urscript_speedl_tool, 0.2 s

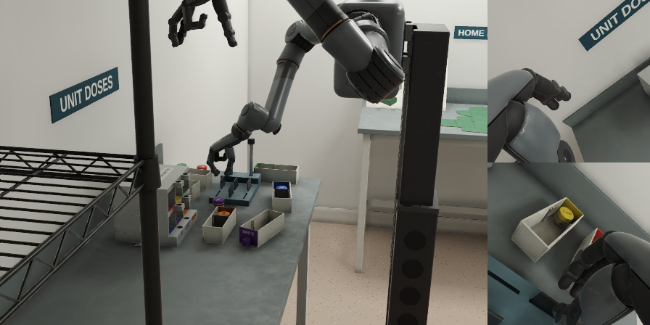R -71 700 2021, 1 100 1, -98 0 21, 17, tips 17 31 123, 25 64 124, 6 64 124, -13 40 67. L -82 182 1368, 0 100 0, 98 0 -21, 96, tips 17 13 122, 29 -106 123, 6 -107 125, -13 -40 67. Base. Camera 771, 0 31 95, 100 0 0

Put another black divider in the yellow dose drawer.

speedl(in_tool([0.000, 0.000, 0.000, 0.00, 0.00, 0.00]), a=5) # right
rq_move(210) # right
set_thumb([0.000, 0.000, 0.000]) # right
set_index([0.000, 0.000, 0.000]) # right
set_middle([0.000, 0.000, 0.000]) # right
set_ring([0.000, 0.000, 0.000]) # right
speedl(in_tool([0.000, 0.000, 0.000, 0.00, 0.00, 0.00]), a=5) # left
rq_move(0) # left
set_thumb([0.000, 0.000, 0.000]) # left
set_index([0.000, 0.000, 0.000]) # left
set_middle([0.000, 0.000, 0.000]) # left
set_ring([0.000, 0.000, 0.000]) # left
set_base([0.000, 0.000, 0.00])
